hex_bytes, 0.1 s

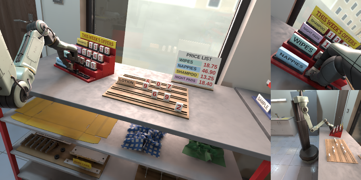R -340 365 929, 11 98 15, 60 -19 78, 0, tips 20 43 149, 21 71 150, 8 53 78, -14 51 69. Base. Camera 1269, 6 46 89, 99 -14 0

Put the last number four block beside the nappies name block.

800800800800800800FE4800800800800800800800800800800800800800800800
